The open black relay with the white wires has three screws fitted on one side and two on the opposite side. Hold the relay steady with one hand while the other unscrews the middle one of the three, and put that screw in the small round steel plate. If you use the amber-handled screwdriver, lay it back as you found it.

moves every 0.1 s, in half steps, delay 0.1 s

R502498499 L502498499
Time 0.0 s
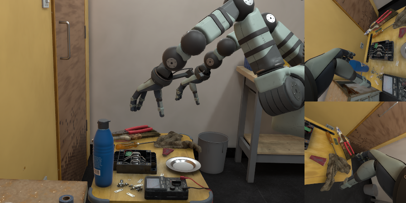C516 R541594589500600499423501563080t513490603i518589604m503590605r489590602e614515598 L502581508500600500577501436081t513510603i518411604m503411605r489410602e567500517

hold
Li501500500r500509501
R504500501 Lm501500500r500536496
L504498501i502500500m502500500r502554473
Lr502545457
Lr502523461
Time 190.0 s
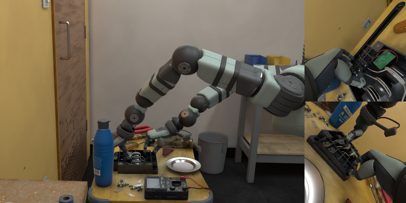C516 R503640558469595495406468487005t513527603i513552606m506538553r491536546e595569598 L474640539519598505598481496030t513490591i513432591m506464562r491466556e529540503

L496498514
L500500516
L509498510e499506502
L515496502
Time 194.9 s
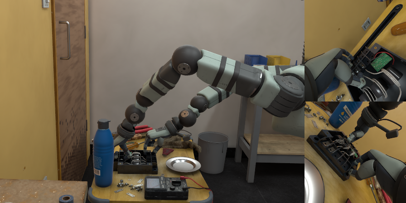C516 R503639558469595495406468487005t513527603i513552606m506538553r491536546e595569598 L475639541519598505598481496029t513490591i513432591m506464562r491466556e529540504

L490502488
L492502500
L496500514
L501498518
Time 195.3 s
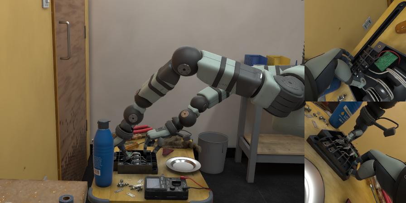C516 R503639558469595495406468487005t513527603i513552606m506538553r491536546e595570598 L473640540519598505598481496030t513490591i513432591m506464562r491466556e529540503

L510498512
L516496500
L511494489
L503492481
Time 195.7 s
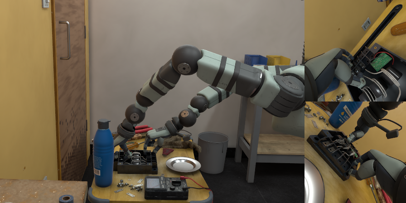C516 R503639558469595495406468487005t513527603i513552606m506538553r491536546e595569598 L475639541519598505598481496029t513490591i513432591m506464562r491466556e529540504

L500496485
hold
hold
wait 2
L502486499502500506500t500497500i500503500
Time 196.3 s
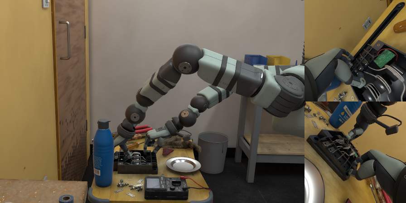C516 R503639558469595495406468487005t513527603i513552606m506538553r491536546e595569598 L475639539519598505598481496029t513490591i513432591m506464562r491466556e530539502

L504476501504500513500t501493500i501507500
L508474500507498523500t501490500i501510500
L510482499508498529500t501489500i501511500
L510488499511498532500t501492500i501511500e501496473
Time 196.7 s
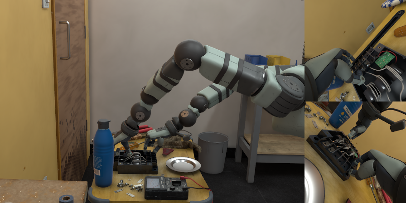C516 R503639558469595495406468487005t513527603i513552606m506538553r491536546e595569598 L475635539507599508600493496018t513483591i514439591m506464562r491466556e531536499

L511494501511498532500t501495500i501505500e498504478
L511498501511498532500t501497500i501505500
L511502501511498530500t500495500
L510504499510498528500t499504499i500503499r500500499
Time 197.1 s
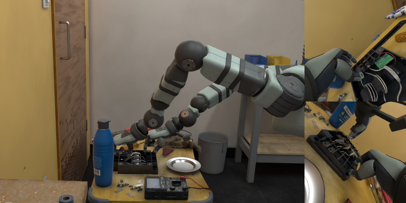C516 R504639558469595495406468487005t513527603i513552606m506538553r491536546e595569598 L476634539484598516599516498007t514476591i515447592m506464562r491466556e531535495

L508504500509498524500t500500498i501506498m500500498r500500498
L506506500505500517500t500501499i500501500m499500500r501500500
L504506501503500512500t501497500r500500501
L502506501t500497501r500500501
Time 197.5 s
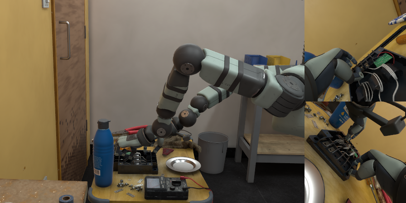C516 R504639558469595495406468487005t513527603i513552606m506538553r491536546e595569598 L477635539470593521595531500005t514475590i516451591m505464562r492466555e530538495

L502506501t500501500
Ri508462475 L501504502t500499499i500502499m500500499r500500499
Lt500499500i500499500m500499500r500499500
Lt500499500i500501500r500499500
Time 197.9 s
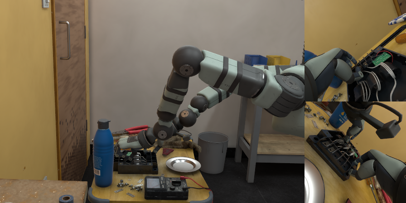C516 R503639558469595495406468487005t513527603i513552606m506538553r491536546e595569598 L477636539468592521595532501004t514474590i515451591m505464562r492466555e529539495

Lt500497499i500502499m500500499r500500499
L502500499t501496498i501504498m500500497r500500497
L502506499t500499501i500499501m500500501r500501500
L502514499498498501500
L502516501m500500502
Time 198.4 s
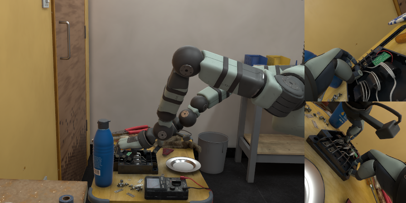C516 R504639558469595495406468487005t513527603i513552606m506538553r491536546e595569598 L477636539468592521595532501000t515471589i516453590m505463560r492466553e529540496

L502514501
hold
L502508499499500498500i499499501
hold
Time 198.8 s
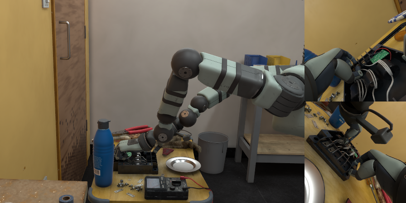C516 R504639558469595495406468487005t513527603i513552606m506538553r491536546e595570598 L478638539467592520594533501002t514472591i516450591m505463562r492467555e528542497

hold
L502504499
L504500499
L504500499500500500500i499499502
L504502499
L504504499
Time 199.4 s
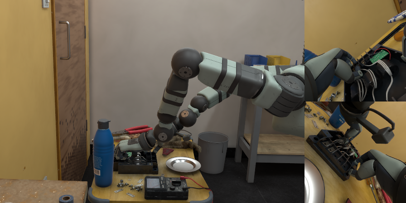C516 R504639558469595495406468487005t513527603i513552606m506538553r491536546e595569598 L478638539468592520595533501003t514472591i515450592m505463562r492467555e528541497

L504508499
hold
L502508499
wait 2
Lt500499500i500501501
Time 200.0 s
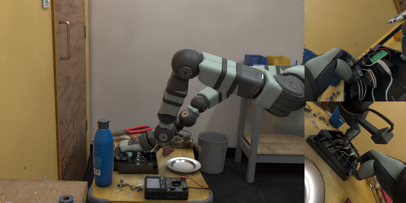C516 R504639558469595495406468487005t513527603i513552606m506538553r491536546e595570598 L478638539467592521594533501002t514471591i515449592m505463562r492467555e528542497

Lt500495500i500505500
hold
Li500505500
Lt500500499i500501500
Lt501497497i501503498m500500499r500499499
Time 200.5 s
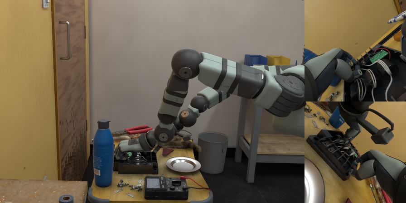C516 R504639558469595495406468487005t513527603i513552606m506538553r491536546e595570598 L478638539467592521594533501000t514469591i515452592m505464562r492467555e528542497

Lt501496497i501504497m500500497r500500497
Li501504498
Lm500500497r500500498
L504504499m500500497r500500498
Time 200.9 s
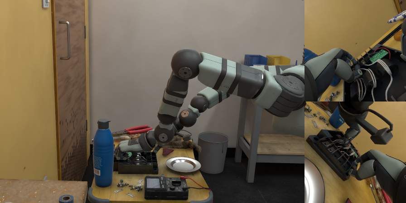C516 R504639558469595495406468487005t513527603i513552606m506538553r491536546e595570598 L478638539467592521594533501000t515469590i516452591m505464559r492466552e528542497

Lr500500498
hold
Lm500500497r500500498
hold
hold
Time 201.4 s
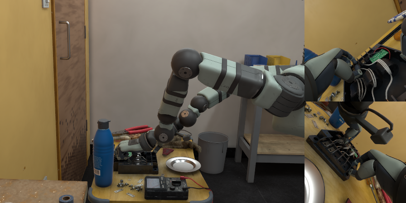C516 R504639558469595495406468487005t513527603i513552606m506538553r491536546e595569598 L478638539467592520594533501000t515469590i516451591m505463556r492466550e528542497

L502502499m500499498r500499498
L502500499
L502498499
hold
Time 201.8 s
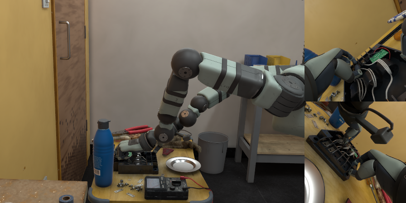C516 R504639558469595495406468487005t513527603i513552606m506538553r491536546e595569598 L478638539468592520594533501000t515469590i516451591m505463553r492466548e528542497

L502496501t500498499i500503499r500499500
Lt500499500m500500501r500499501
Lm500500502r500500502
Lm500501503
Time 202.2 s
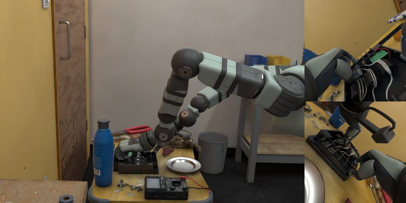C516 R504639558469595495406468487005t513527603i513552606m506538553r491536546e595569598 L478638539468592520595533501000t515469590i515451592m505462553r492465548e529541497

hold
L500498500r500500501
Lm500500501
L500496500r500500501
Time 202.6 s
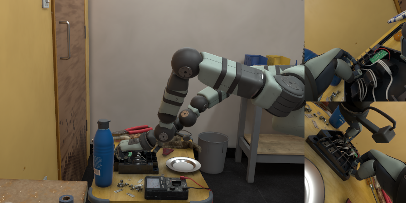C516 R504639558469595495406468487005t513527603i513552606m506538553r491536546e595569598 L478638539468593520595532501000t515469590i515451592m505463556r492465550e529541497

hold
L502494501
Lt500498499
L500494500
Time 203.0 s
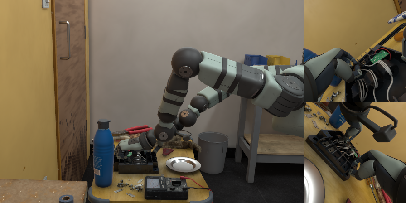C516 R504639558469595495406468487005t513527603i513552606m506538553r491536546e595569598 L478637539468593520595533501000t515469591i515452591m505463556r492465551e529541497

L500496500
hold
hold
R504512501t501514496i504478491 L500496500
R504510501t500499500i500499500 L500492500
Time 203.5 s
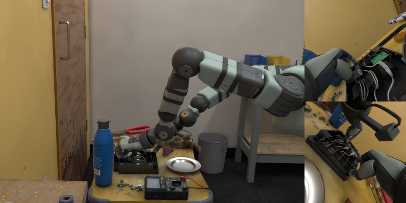C516 R504639558469595495406468487005t513527603i513552606m506538553r491536546e595569598 L478637539468592520595533501000t515469591i515452591m505463556r492465551e529540496

R504508501i500501500 L502488499500502500500
R504504501t500499500 L502484501501504498500
R504500499t500498500i500500499 L502480501501504498500
R504496499 L502476499502504499500
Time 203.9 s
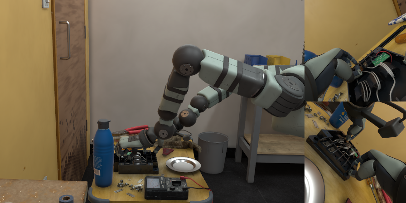C516 R504640558469595495406469486007t513527603i513555606m506538553r491536546e595569599 L478635539469593521595532500000t515469591i515452591m505463556r492465551e530538495

R504482499t500493500i500503499 L504476499502504499500
R504466501t500489501i500508499m500500503r500499504 L508476498
R505452505t500491501m500500504 L513478496499502498500
R512448513500502500500t500496501i500504500m500499507r500499504 L519480495499502498500
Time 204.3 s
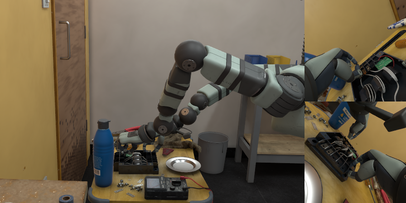C516 R504636557469595495406469486014t513521603i513558605m506538553r491536547e595567599 L479630539470593523595531498000t515469591i515452591m505463556r492465551e531535492

R527446528500504500500t500500501m500499506r500499505 L532484497497504497500
R540450545500506500500m500499505 L549488503496504493500
R549454555500506500500r500499504e528462563 L565492509493506490500
R552458560500508500500t500501500i500499500e534464563 L576496512490506488500
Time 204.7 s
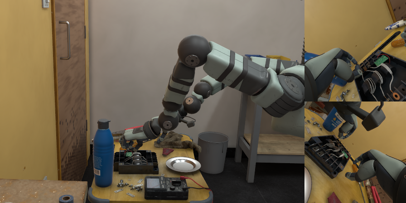C516 R508626563469595496406469489020t513517605i512562605m506537561r491534553e598557607 L485627539474594522596528495000t515469591i515452591m505463556r492465551e533531490

R560466564500510500500m500500501e541468565 L582500512490508486500
R564474565499512498500e542474561 L584500512492508486500
R568480566501514498500 L584500512491508484500
R571482567502516499500 L583500514489508484500
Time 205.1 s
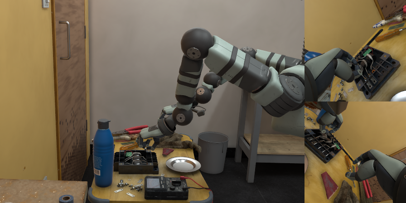C516 R520619576469595498405469496019t513517605i513561605m506536562r491534555e607550621 L501627541484597517598518489000t515469591i515452591m505463556r492465551e535526494

R573484569500516500500 L580502513490508486500
R571484569500516500500 L578504511490508488500e511490547
R571482567500514500500 L567510510493506490500e507500546
R568484566500514500500 L556520507496504493500e503510553
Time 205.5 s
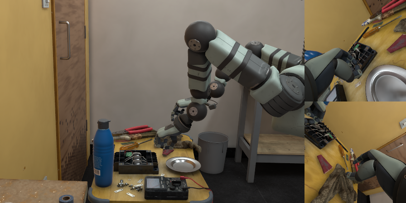C516 R534616590469595502405469506019t513517605i513561605m506536562r491534555e618545632 L518628543494599511598507482000t515469591i515452591m505463556r492465551e538522504

R556486553500512500500 L545528504e500518558
R540490539502510499500 L536532502499500498500
R522494519 L530534502
L525532501
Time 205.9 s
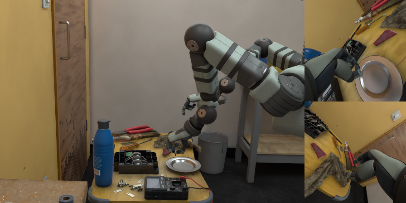C516 R546613602469595505406469514019t513517605i513561605m506536562r491534555e629542639 L528633544498600509598504480000t515469591i515452591m505463556r492465551e539525515

L521524500
L515514500
L508506498
L504502499
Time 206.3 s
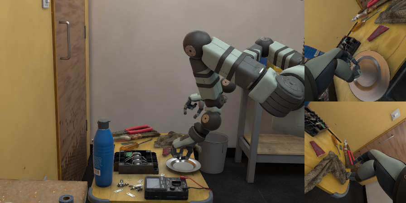C516 R547613603470595505406469515019t513517605i513561605m506536562r491534555e630541639 L532639545499600509598503480000t515469591i515452591m505463556r492465551e539530525

hold
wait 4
R501500498
hold
hold
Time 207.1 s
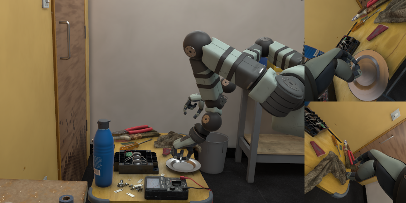C516 R547613602470595505406469515019t513517605i513561605m506536562r491534555e630541639 L532639544499600509598503481000t515469591i515452591m505463556r492465551e539530525

hold
L502508499
L502518499
L501520498
L501514498
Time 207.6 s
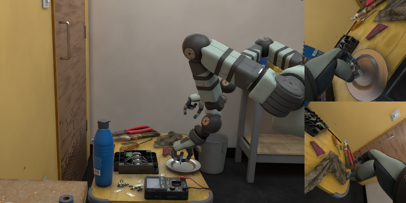C516 R547613602470595505406469515019t513517605i513561605m506536562r491534555e629541639 L532642544499600509598503481000t515469591i515452591m505463556r492465551e539532526

L502508499
L502506501
hold
hold
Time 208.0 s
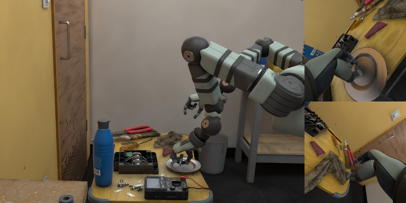C516 R547613602470595506406469515019t513517605i513561605m506536562r491534555e629541639 L532643545498600509598504481000t514470591i516453591m505463556r492465551e538535527

Lt500496498i500503499
Lm500499499r500500499
L502498499t501495498i501504499m500499498r500499498
hold
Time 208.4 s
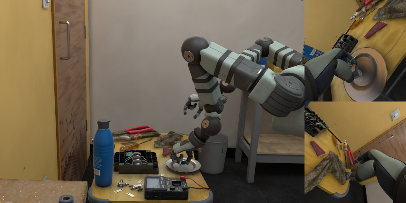C516 R547613602470595505406469515019t513517605i513561605m506536562r491534555e629541639 L532643545498600509598504480000t514470591i516453591m505463556r492465550e538535527

L502500499r500499498
Lm500500499
L502498499
hold
hold
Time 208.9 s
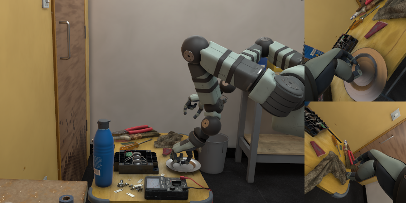C516 R547613602470595505406469515019t513517605i513561605m506536562r491534555e629541639 L532643545499600509598503481000t514470591i516453591m505462554r492464548e538534527

hold
hold
L502500499t500498499i500502499
L504502499t500501500i500499500
L503504497
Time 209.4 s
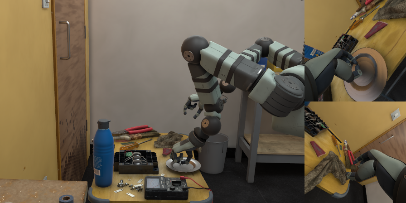C516 R547613602470595506406469515019t513517605i513561605m506536562r491534555e629541639 L532643545498600509598503481000t514470591i516453591m505463554r492464548e538534527

Lt500501500
Lt500502500i500498500
Lt500502500i500497501
Lt500506500i499493501m500500501r500500501
